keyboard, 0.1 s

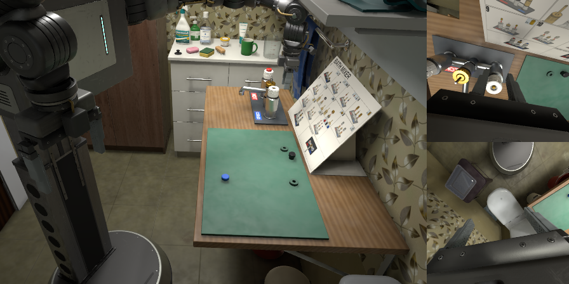R -229 351 417, 0 100 0, 44 0 90, 110. L 308 518 1152, 0 100 0, -2 0 -100, 37. Base. Camera 1561, 2 58 82, 100 -4 0

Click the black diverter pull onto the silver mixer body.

L> d2 f6 s22
